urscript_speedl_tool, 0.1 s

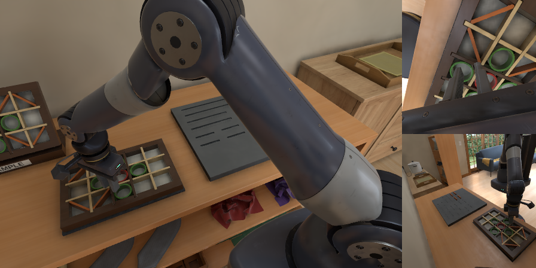R -244 535 373, 0 100 0, -92 0 40, 22. Base. Camera 605, 0 68 73, 100 0 0

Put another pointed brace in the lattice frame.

speedl(in_tool([-0.202, -0.129, -0.006, 0.00, 0.00, 0.30]), a=5)
rq_move(204)
set_base([0.000, 0.000, 0.00])
